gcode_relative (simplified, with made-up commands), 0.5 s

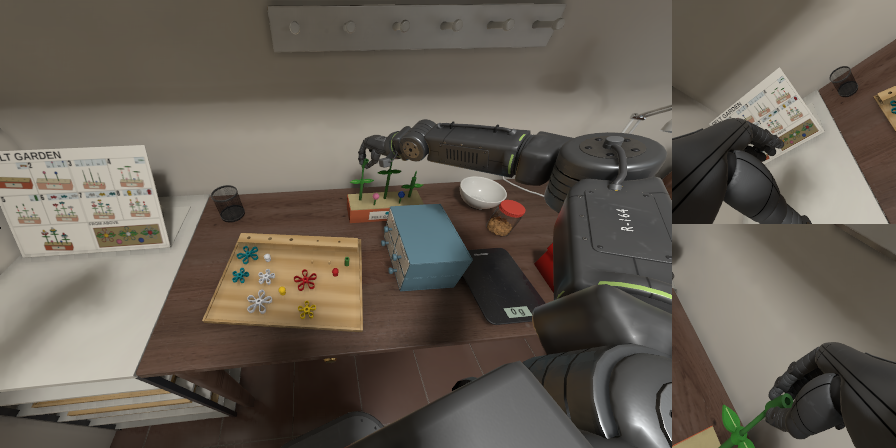R 680 -331 206, 35 9 -93, 90 23 36, 6, tips 13 29 105, 20 47 105, 5 49 105, -8 35 49, -18 34 44. L 459 336 353, 0 0 -100, -100 0 0, 81, tips 13 10 103, 18 -89 104, 3 -90 105, -11 -90 102, -24 -88 86. Base. Head -21 46. Camera 129 -29 592, 65 -25 -72, -35 -93 0

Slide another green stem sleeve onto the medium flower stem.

T1 G91 G1 X4.0 Y0.4 Z-3.8 A-1.4 B5.5 C-0.1 S0.0
